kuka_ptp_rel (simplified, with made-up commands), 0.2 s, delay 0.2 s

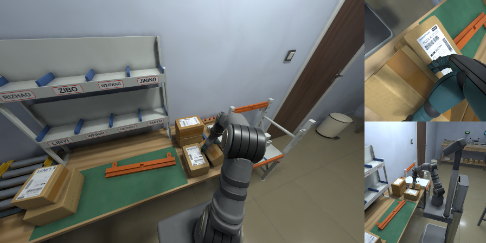R joints 39 23 7 100 13 63 -129, 406 -195 124, 5 -38 -92, 2 93 -38, 81, tips 13 -16 100, 18 96 100, 3 97 101. Torso joints 527. Base. Camera 20 130 711, 73 -26 -63, -33 -94 0

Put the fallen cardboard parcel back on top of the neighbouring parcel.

PTP_REL {A1 0.18, A2 0.50, A3 -0.10, A4 -0.51, A5 -0.06, A6 0.05, A7 -0.25}
